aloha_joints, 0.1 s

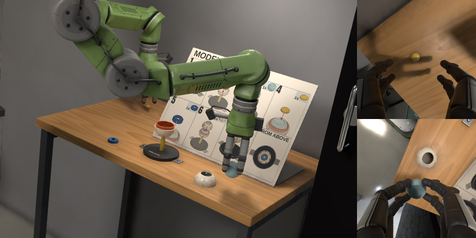R joints 26 -9 42 69 135 127 69, 445 -371 78, 0 0 -100, 76 64 0, 20, tips 19 -17 147, 18 19 146, -18 21 147, -18 -20 147. L joints 3 27 31 24 152 96 -142, 627 219 53, 3 -1 -100, -34 -94 0, 97, tips 18 57 146, 18 -56 146, -18 -56 146, -18 56 147. Torso joints 803. Base. Camera -633 -1249 667, 66 67 -33, 74 -66 14
[0.045, 0.480, 0.539, 0.416, 2.644, 1.677, -2.477, 0.77, 0.018, 0.057, 0.146, 0.018, -0.056, 0.146, -0.018, -0.056, 0.146, -0.018, 0.056, 0.147, 0.447, -0.162, 0.737, 1.205, 2.354, 2.221, 1.205, 0.16, 0.019, -0.017, 0.147, 0.018, 0.019, 0.146, -0.018, 0.021, 0.147, -0.018, -0.020, 0.147, 0.803, 0.000, 0.000, 0.000]

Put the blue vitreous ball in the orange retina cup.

[0.045, 0.490, 0.506, 0.434, 2.647, 1.672, -2.475, 0.65, 0.018, 0.051, 0.146, 0.018, -0.044, 0.145, -0.018, -0.043, 0.145, -0.018, 0.044, 0.146, 0.345, -0.233, 0.815, 1.264, 2.275, 2.343, 1.226, 0.04, 0.019, -0.014, 0.146, 0.018, 0.015, 0.145, -0.018, 0.015, 0.145, -0.018, -0.015, 0.145, 0.807, 0.000, 0.000, -0.001]
